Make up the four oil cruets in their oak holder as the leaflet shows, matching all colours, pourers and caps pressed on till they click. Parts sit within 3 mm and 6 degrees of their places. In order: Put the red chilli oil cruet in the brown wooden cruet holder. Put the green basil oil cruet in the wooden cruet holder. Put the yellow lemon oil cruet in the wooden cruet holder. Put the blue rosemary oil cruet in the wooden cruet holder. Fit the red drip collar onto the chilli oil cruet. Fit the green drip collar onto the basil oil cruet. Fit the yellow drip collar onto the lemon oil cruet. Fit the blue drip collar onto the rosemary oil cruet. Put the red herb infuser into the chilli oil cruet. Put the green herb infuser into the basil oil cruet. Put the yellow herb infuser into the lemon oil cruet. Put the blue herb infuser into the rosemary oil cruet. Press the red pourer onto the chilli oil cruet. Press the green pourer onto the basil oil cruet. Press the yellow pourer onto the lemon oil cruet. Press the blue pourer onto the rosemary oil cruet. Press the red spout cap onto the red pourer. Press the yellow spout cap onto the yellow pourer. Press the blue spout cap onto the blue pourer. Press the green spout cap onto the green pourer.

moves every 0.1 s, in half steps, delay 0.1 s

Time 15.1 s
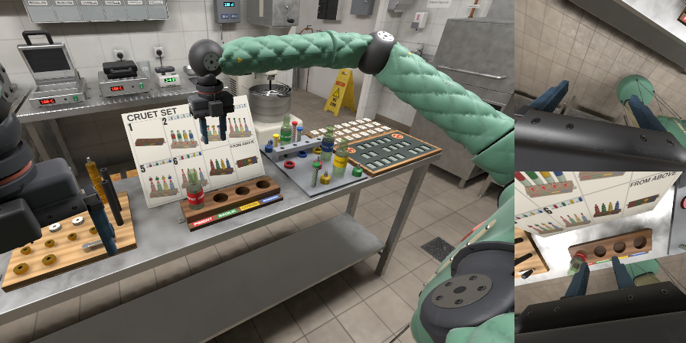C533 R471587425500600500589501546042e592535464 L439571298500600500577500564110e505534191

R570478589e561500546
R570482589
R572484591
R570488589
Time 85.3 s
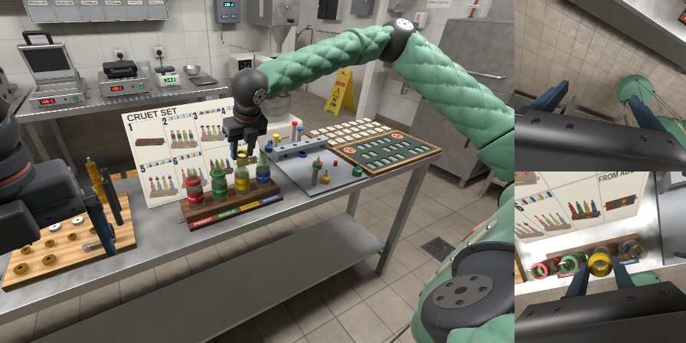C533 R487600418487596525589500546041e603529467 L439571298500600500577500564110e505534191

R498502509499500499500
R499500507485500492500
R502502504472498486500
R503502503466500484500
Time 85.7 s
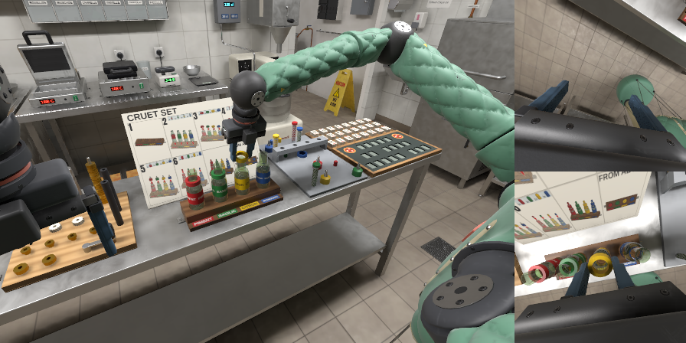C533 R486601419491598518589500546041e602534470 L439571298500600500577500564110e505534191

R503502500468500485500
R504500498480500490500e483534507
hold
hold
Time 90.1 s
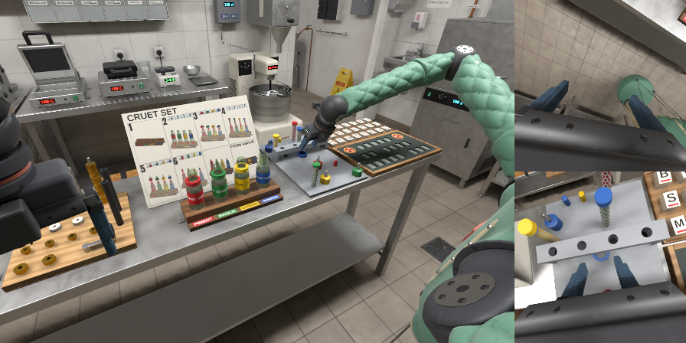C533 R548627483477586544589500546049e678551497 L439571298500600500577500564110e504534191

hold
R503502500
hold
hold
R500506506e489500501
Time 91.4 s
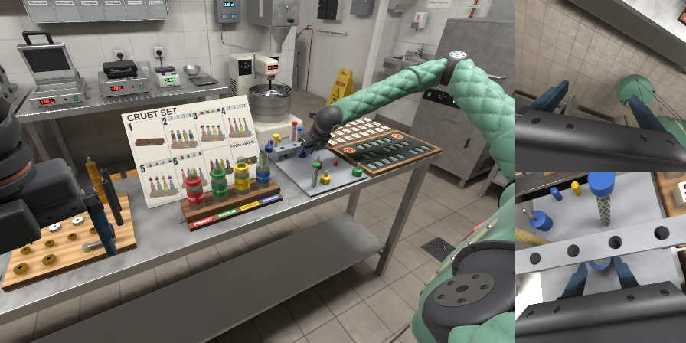C533 R546636487477587544589500546049e676555498 L439571298500600500577500564110e505534191

R501504501
hold
R503500500500500500460
R503498500500500500460
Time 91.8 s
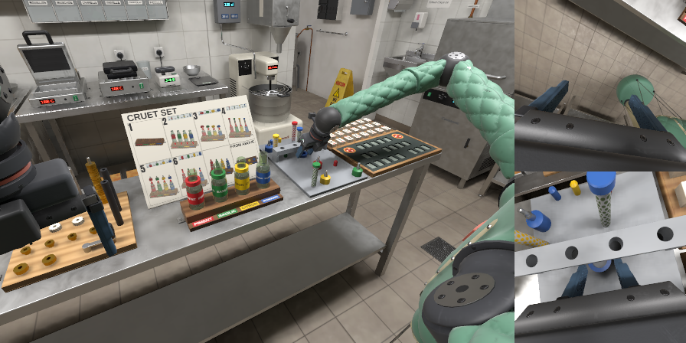C533 R546637487477586545589500546049e675555498 L439571298500600500577500564110e505534191

R503498500500500500460
R503498500500500500490
R503498500500500500490
R503496500500500500490
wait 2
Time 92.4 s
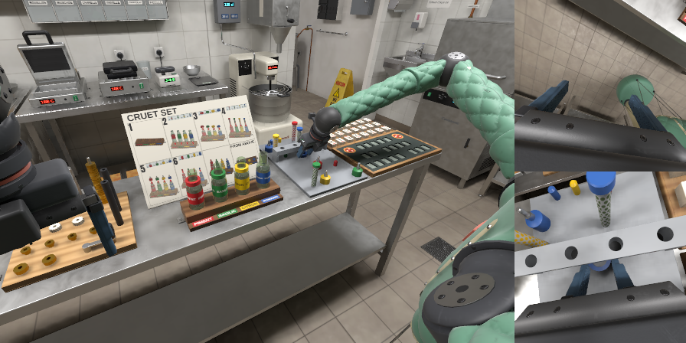C533 R546637487477587544589500546039e675555498 L439571298500600500577500564110e505534191

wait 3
R507498493
R509496484
R514496475
R517496469
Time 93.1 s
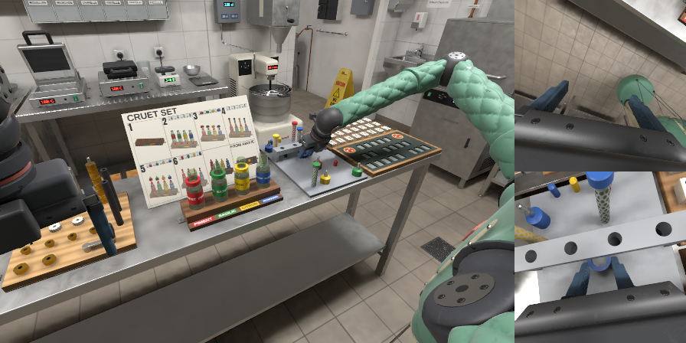C533 R547637484477587545589500546039e676555498 L439571298500600500577500564110e505534191

R515498474e496496499
R510500485e493496499
R507500493
hold
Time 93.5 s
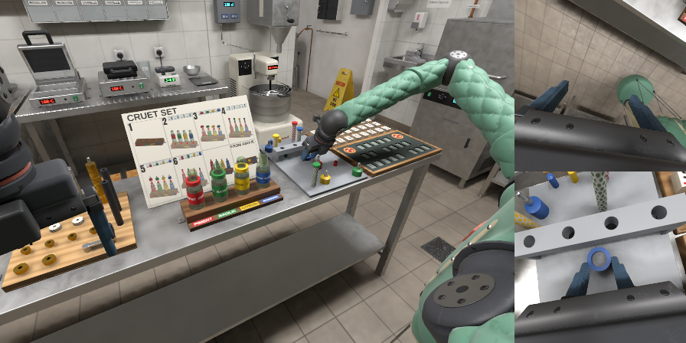C533 R549637481477587545589500546039e676554498 L439571298500600500577500564110e505534191

hold
hold
R503498500500500500517
hold
hold
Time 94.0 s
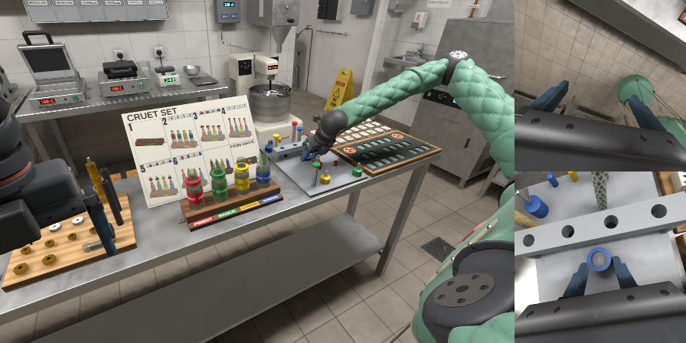C533 R549637481477587544589500546056e676554498 L439571298500600500577500564110e505534191

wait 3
R504488496
R506478490
R510466482
R512460481
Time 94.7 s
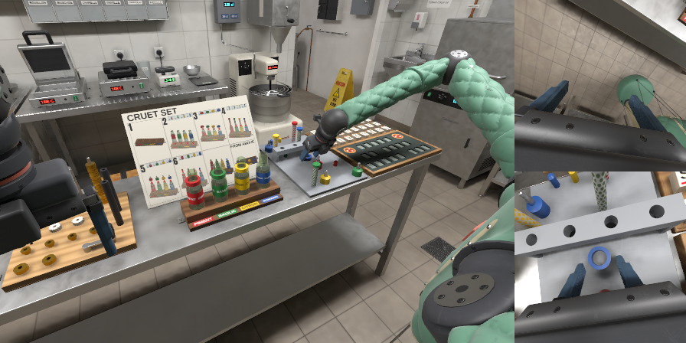C533 R550634479477587544589500546056e677553497 L439571298500600500577500564110e505534191

R510466485
R508478491
R504480496497500500500
R501480501494500498500
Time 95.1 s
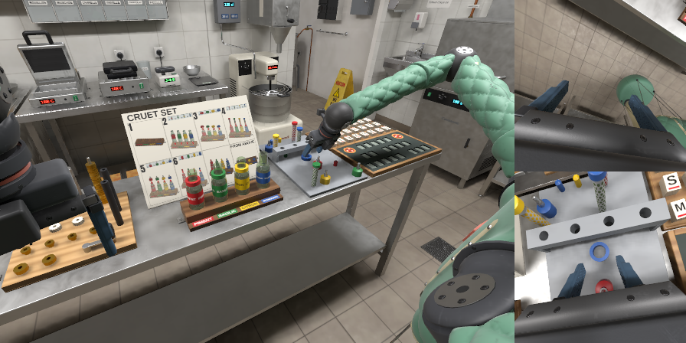C533 R551628476477587544589500546056e679550496 L439571298500600500577500564110e504534191

R500482506487500494500
R496488510480500490500e490496499
R495492514472500486500
R495494514469500483500
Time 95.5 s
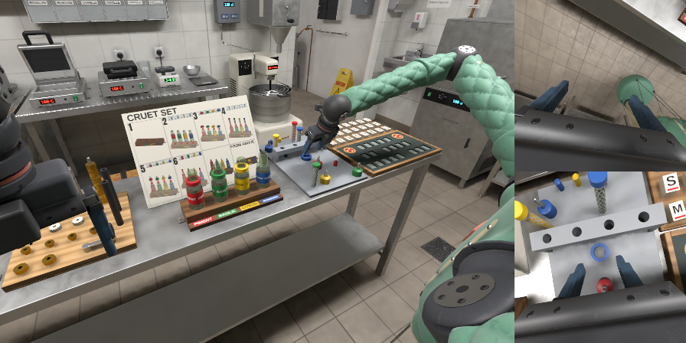C533 R551626478482592534589500546056e678550496 L439571298500600500577500564110e504534191

R495496514466500484500
R495496514468500485500
R497498513472500486500
R498504511477500487500
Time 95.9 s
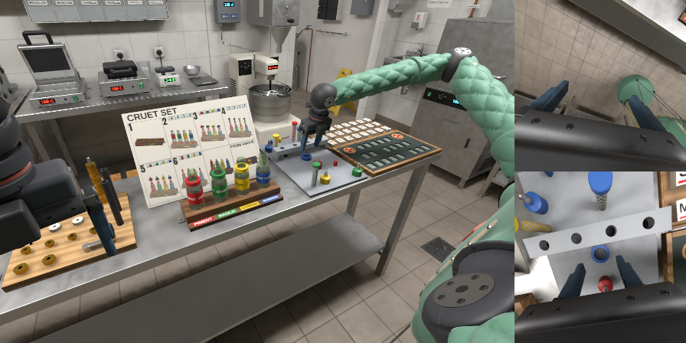C533 R549625481493599512589500546056e675553497 L439571298500600500577500564110e505534191

R498508509483500493500
R499514504488500495500e480510504
R501516501
R503514500499500499500
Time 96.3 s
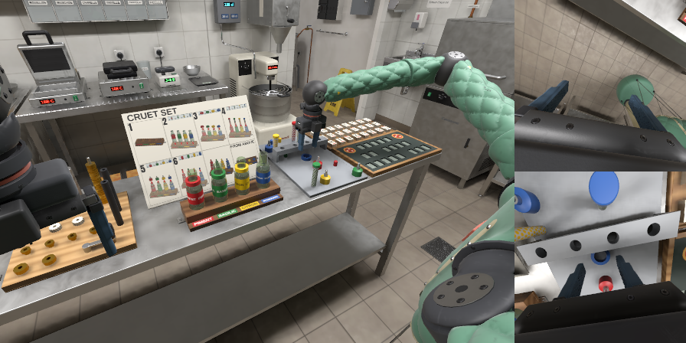C533 R548628483499600500589500546056e673555498 L439571298500600500577500564110e505534191

hold
hold
hold
R503512500
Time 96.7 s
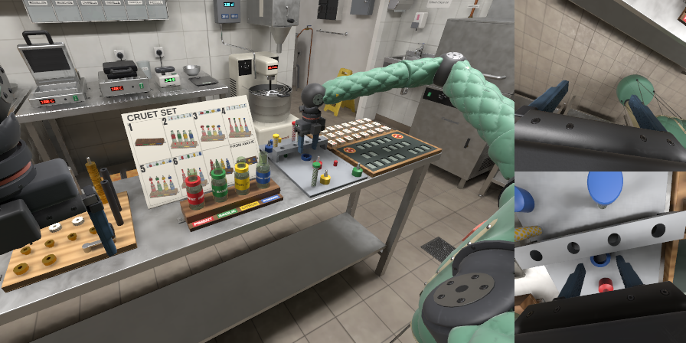C533 R548629483500600500589500546056e673555498 L439571298500600500577500564110e505534191

R503528500
R503536500
R501532501
R503522500
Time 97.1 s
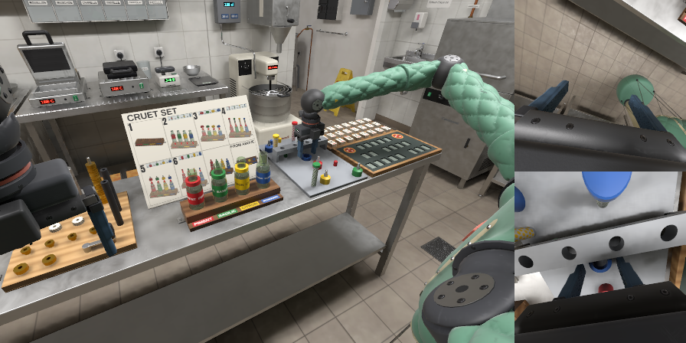C533 R548636483500600500589500546056e672559499 L439571298500600500577500564110e505534191

R503510500
hold
hold
R503498500500500500460
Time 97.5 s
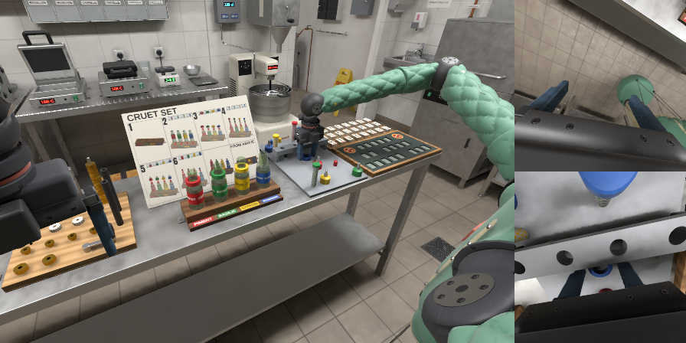C533 R548638483500600500589500546056e672559499 L439571298500600500577500564110e505534191

R503498500500500500460
R503498500500500500460
R503498500500500500490
R501498499500500500490
R501498499500500500490
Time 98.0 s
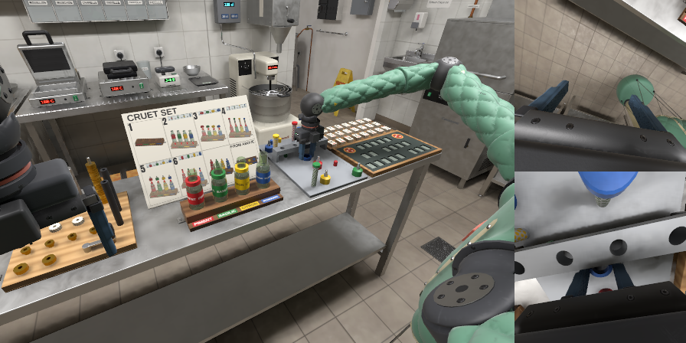C533 R548638483500600500589500546040e672560499 L439571298500600500577500564110e505534191

hold
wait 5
R503486500
R503470500e497488497
R503448500e500476494
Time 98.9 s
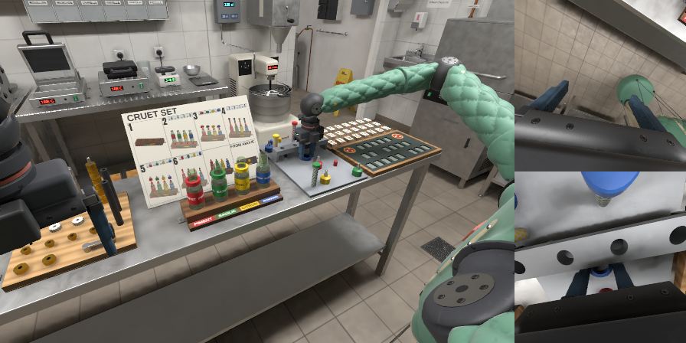C533 R548636483500600500589500546040e672558499 L439571298500600500577500564110e505534191

R503432497e497470492
R495426490
R486428480501500501500
R472432462506500502500
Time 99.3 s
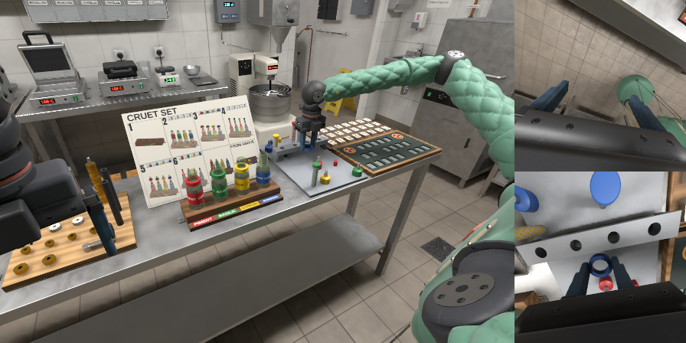C533 R547623481500600500589500546040e672552497 L439571298500600500577500564110e505534191

R459432444507500504500e447456485
R449438434509500505500e438454482
R446444431509500505500e434458481
R445448427509500505500e428460479
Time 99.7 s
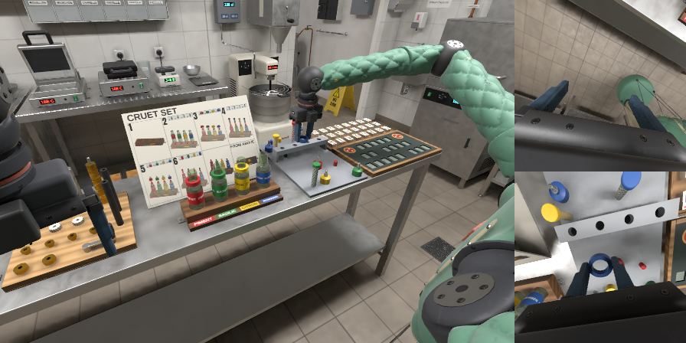C533 R538610470497600506589500546040e661542493 L439571298500600500577500564110e505534191

R446454428509500505500e425462476
R445456427509500505500e423462472
R443458425509500505500e419462468
R440460423510500506500e416464465
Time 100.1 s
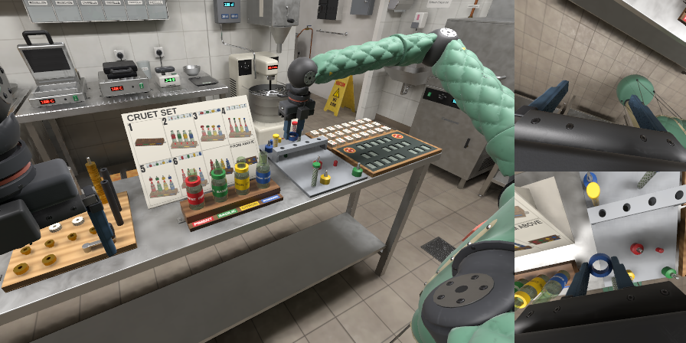C533 R525601454494599513589500546040e646533487 L439571298500600500577500564110e505534191

R440466423510500506500e416466462
R442472424510500506500e415470460
R443476425509500505500e417470455
R449486434507500507500
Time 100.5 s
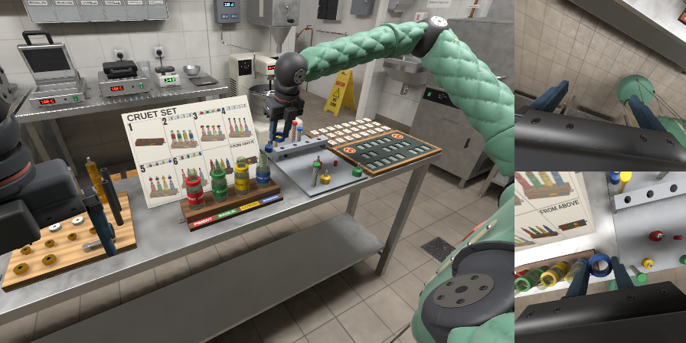C533 R512594438490597520589500546040e630525479 L439571298500600500577500564110e505534191

R459498444506500505500
R474512463504500504500
R486522480
R495522490
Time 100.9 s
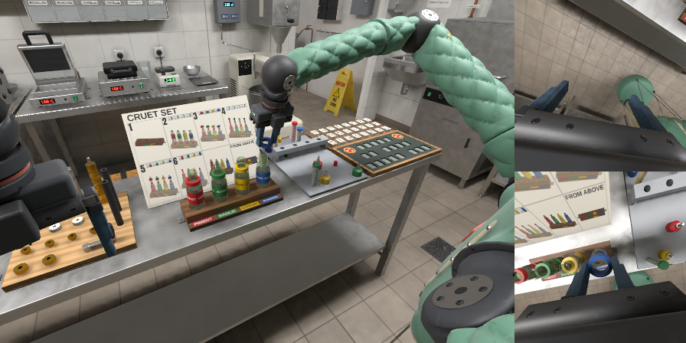C533 R504595428488596524589500545040e621524474 L439571298500600500577500564110e505534191

R501516499
hold
R504500498
hold
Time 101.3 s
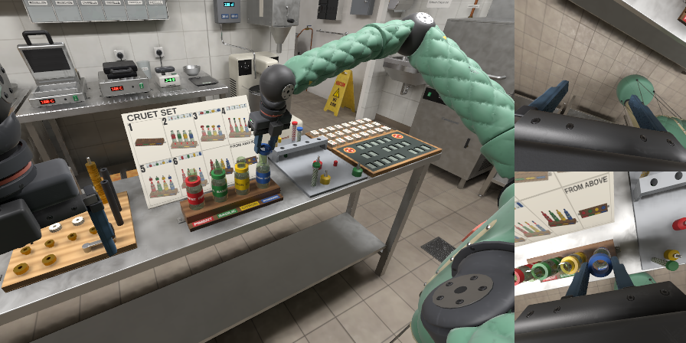C533 R503599427487596524589500546040e620525474 L439571298500600500577500564110e505534191

hold
R501504501
R501512501
R500510506
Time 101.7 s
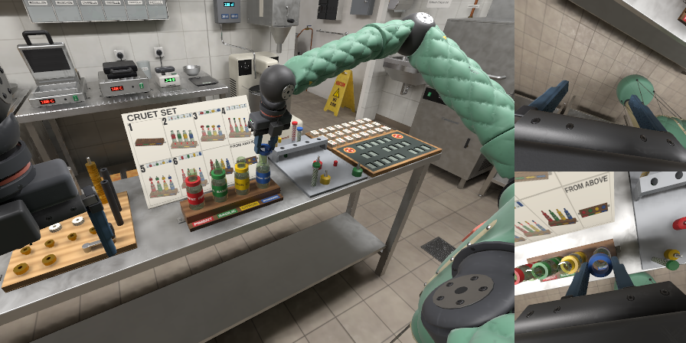C533 R503600427487596524589500546040e619525475 L439571298500600500577500564110e505534191

R499500510
R499498507487498494500e489520506
R501500501474498487500
R503504500466500484500
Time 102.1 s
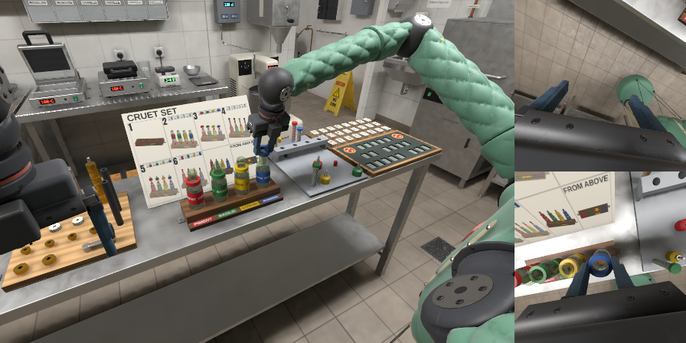C533 R503601428490598518589500546040e619529477 L439571298500600500577500564110e505534191

R504506501468500482500
R503502500480500490500
hold
hold
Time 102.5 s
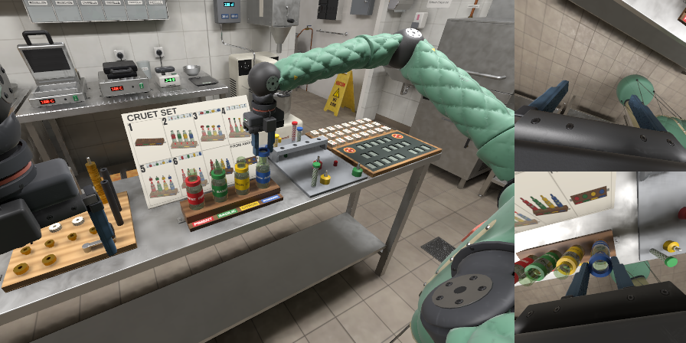C533 R503602429500600500589500546040e618536480 L438571298500600500577500564110e505534191

hold
hold
R503500500
R503512500
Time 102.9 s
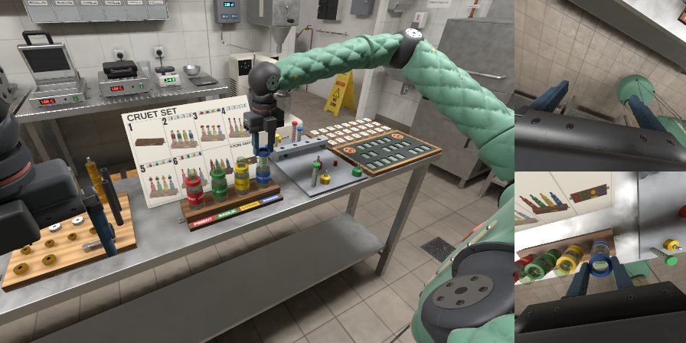C533 R503602428500600500589500546040e618536480 L439571298500600500577500564110e505534191

R504524498
R504532498
R504532498
R503524500e484512499
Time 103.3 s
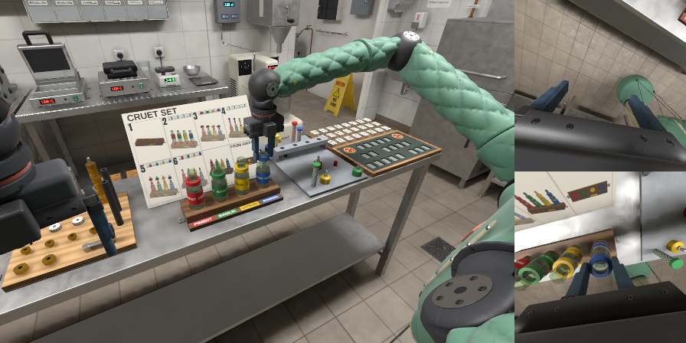C533 R503607428500600500589500546040e617539481 L439571298500600500577500564110e505534191

R503514500500500500515
hold
hold
hold
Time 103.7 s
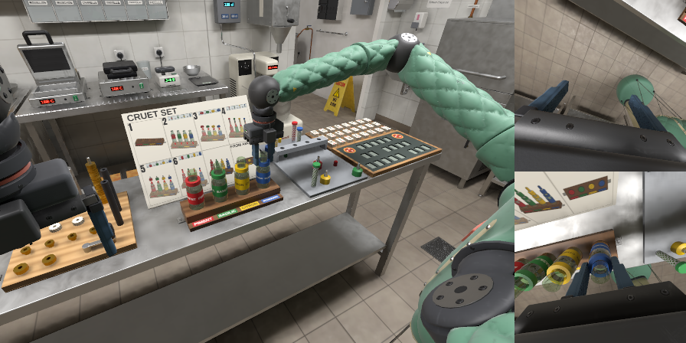C533 R503610428500600500589500546052e617539481 L439571298500600500577500564110e505534191

hold
hold
R503484500
R503468500
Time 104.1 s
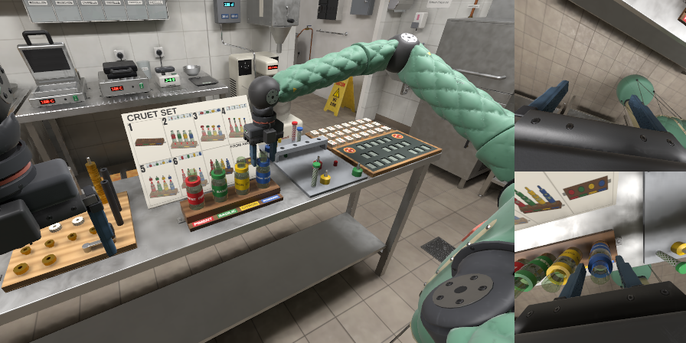C533 R503610428500600500589500546055e617539481 L439571298500600500577500564110e505534191

R504450501
R507440507
R516440530
R525448557500500500485e530490508
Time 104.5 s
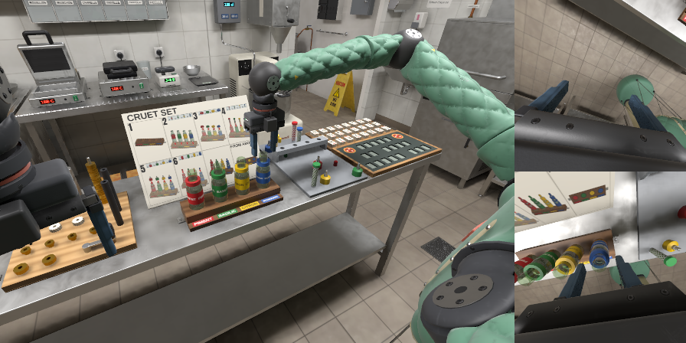C533 R504599431500600500589500546055e621535481 L439571298500600500577500564110e505534191

R535462582e544500517
R540470597e551506521
R544482604e552516525
R544488604e551518524
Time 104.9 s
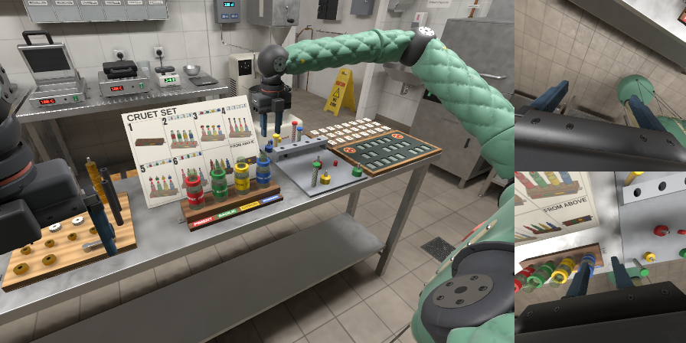C533 R511593450500600500589500546040e633535485 L439571298500600500577500564110e505534191

R543494602e547520523
R543496605e545522521
R546500602e541524520
R546502602e539526519
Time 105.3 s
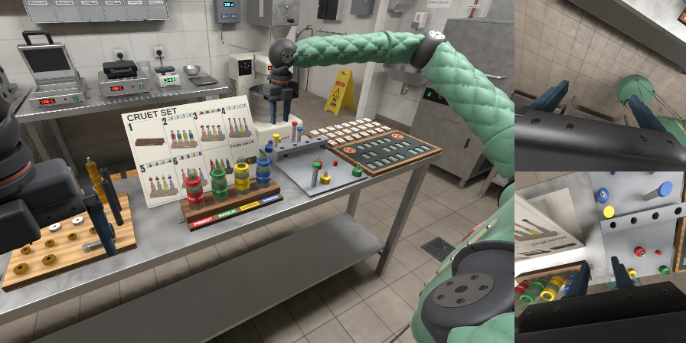C533 R520593471500600500589500546040e646539490 L439571298500600500577500564110e505534191

R544506604e536524516
R543510602
R543512602
R544516604
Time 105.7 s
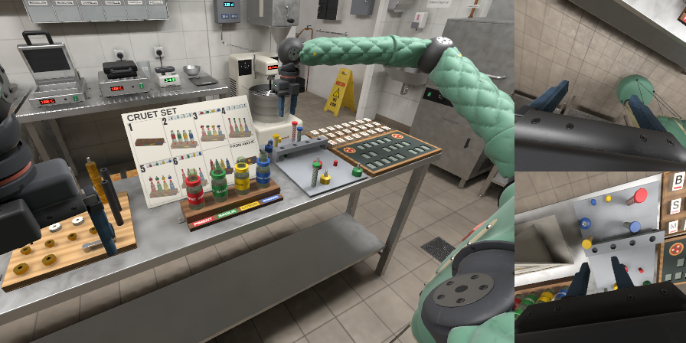C533 R528595493500600500589500546040e656544494 L439571298500600500577500564110e505534191

R543520602e523528513
R540526597e518524510
R538530587e515528510
R533538575e509530511
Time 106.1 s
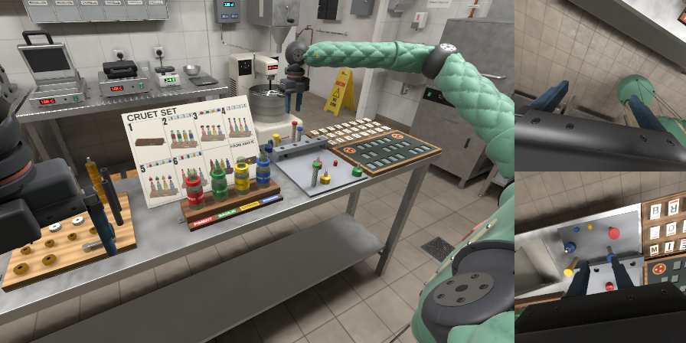C533 R537601514500600500589500546040e663550496 L439571298500600500577500564110e505534191

R523540550
R516542530
R508532512
R504520504
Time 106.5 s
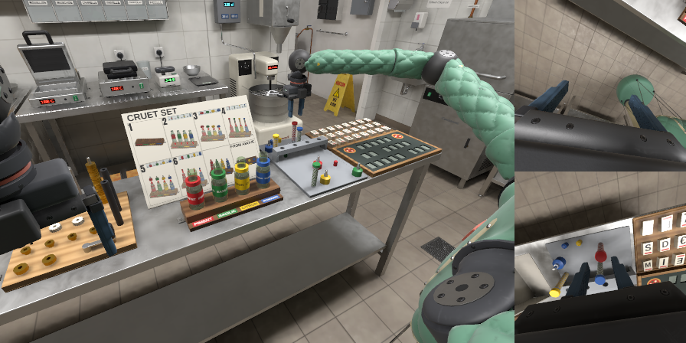C533 R540610522500600500589500546040e665554498 L439571298500600500577500564110e505534191

hold
hold
R501498499
hold
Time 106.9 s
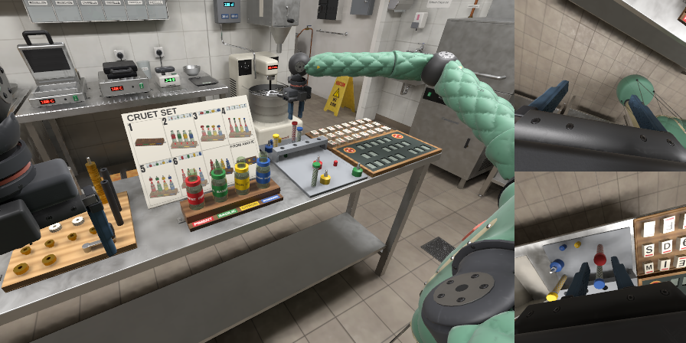C533 R540611522500600500589500546040e665555498 L439571298500600500577500564110e505534191

hold
hold
R504506498
R504516498
R503522500
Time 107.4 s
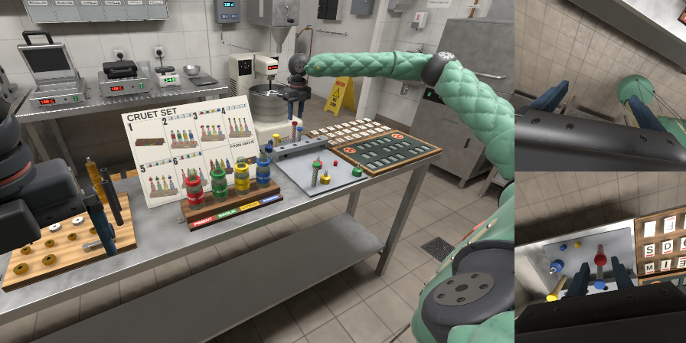C533 R540612522500600500589500546040e665556498 L439571298500600500577500564110e505534191

R503520500
R503514500
R503508500
hold
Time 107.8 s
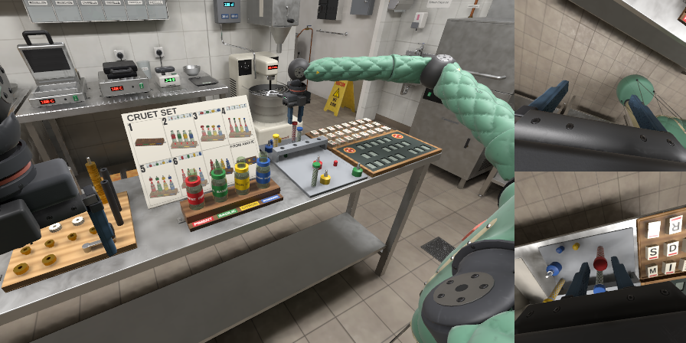C533 R540616522500600500589500546040e665558499 L439571298500600500577500564110e505534191

hold
R503498500500500500460
hold
hold
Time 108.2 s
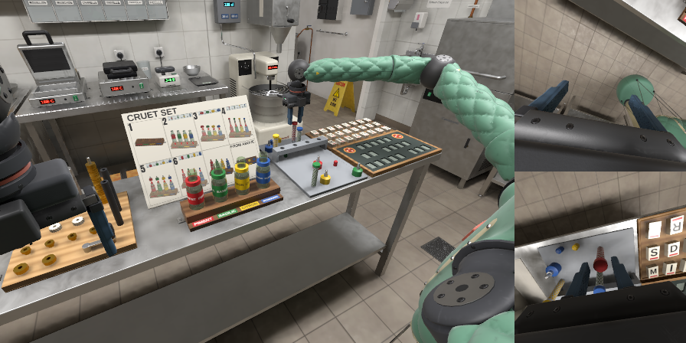C533 R540617522500600500589500546025e665558499 L439571298500600500577500564110e505534191

hold
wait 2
R504484498
R501466496e486486495
R492442485e478474491
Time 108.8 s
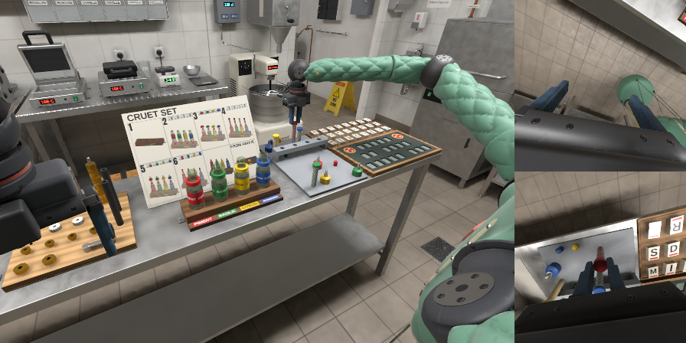C533 R540615522500600500589500546024e665556498 L439571298500600500577500564110e505534191

R480424469e468466488
R467416449
R458422439
R451430429
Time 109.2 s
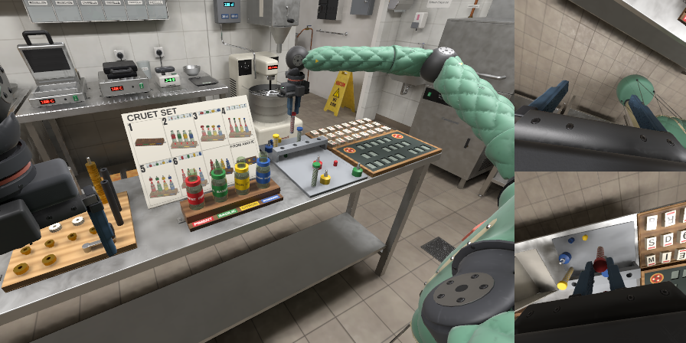C533 R534600514500600500589500546024e659548496 L439571298500600500577500564110e505535191

R447438424e437466481
R447444421e436466478
R444446418e432468477
R443452417e428474476
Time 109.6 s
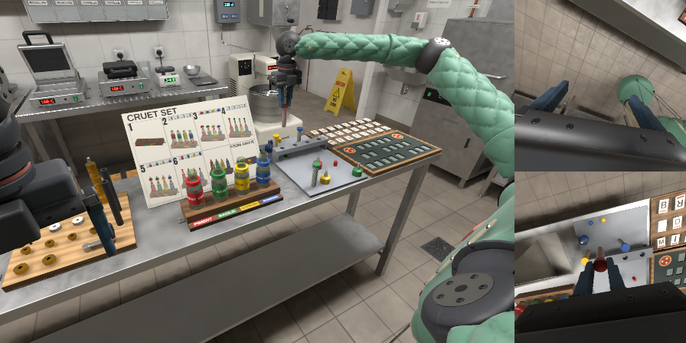C533 R522588498500600500589500546024e647540491 L439571298500600500577500564110e505534191

R444456418e429476474
R441460416e425478470
R443460414e424478468
R444464415e423480466
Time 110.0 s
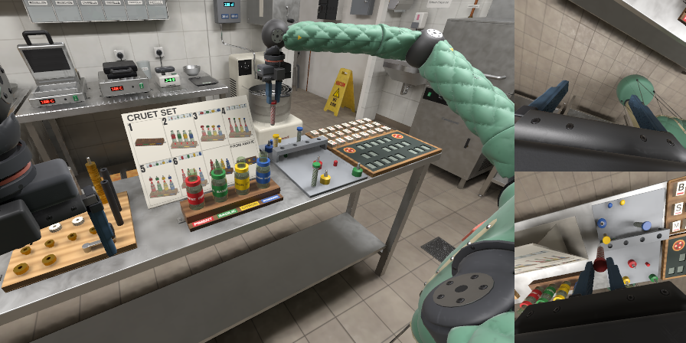C533 R509579480500600500589500546024e634534485 L439571298500600500577500564110e505534191

R441466416e421482465
R440470414e417484461
R440472411e418484457
R441474413e419488455
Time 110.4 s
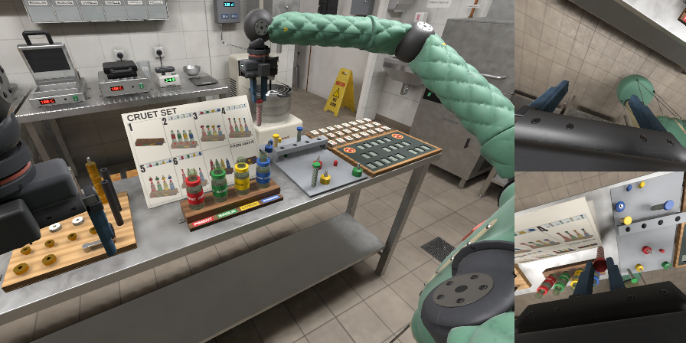C533 R496573462500600500589499546024e620529477 L439571298500600500577500564110e505534191

R440474411e416488450
R440476411e416490447
R440478411e416494444
R438480410e414496440
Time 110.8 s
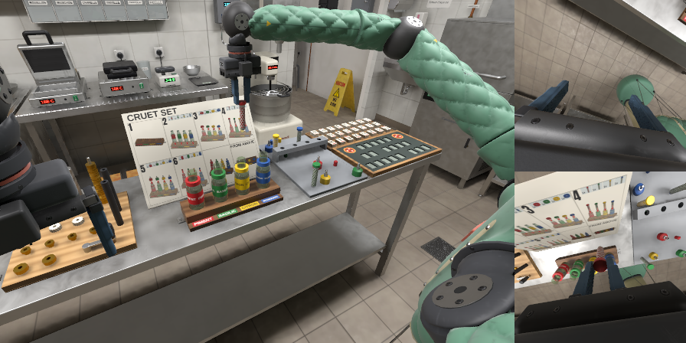C533 R483568444500600500589500546024e605526467 L439571298500600500577500564110e505534191

R438486410e414500437
R438488410e415502436
R438492410e414506431
R440498411e417510428
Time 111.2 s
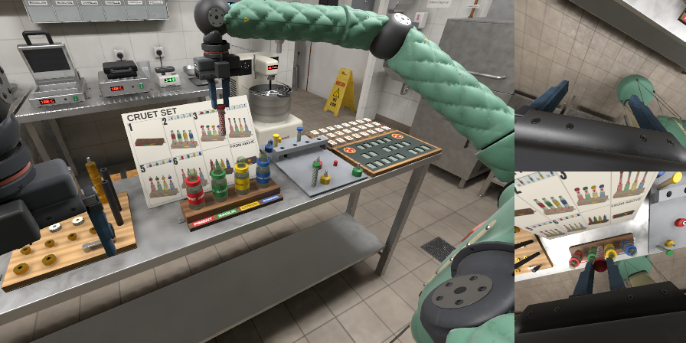C533 R469566425500600500589500546024e590524454 L439571298500600500577500564110e505534191

R441506413e418516427
R446514420e424520432
R454524432
R470534455
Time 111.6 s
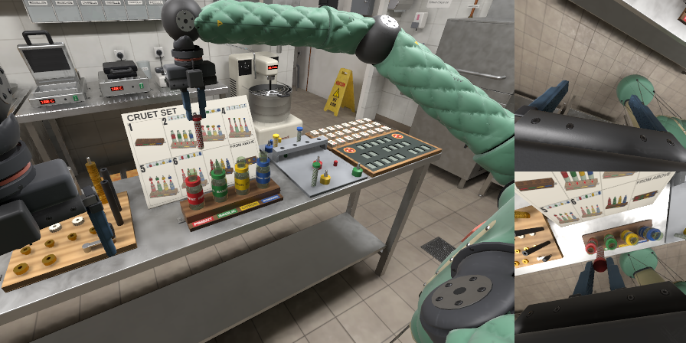C533 R456568407500600500589499546024e577526442 L439571298500600500577500564110e505534191

R487538475
R498532490
R503518497
R503506500
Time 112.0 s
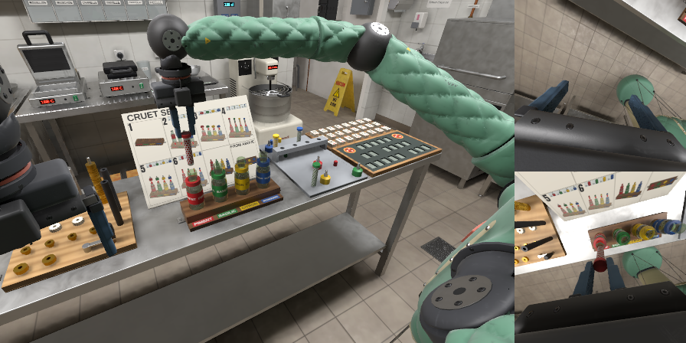C533 R453576402500600500589500546024e574529441 L439571298500600500577500564110e505534191

hold
hold
hold
R504506501
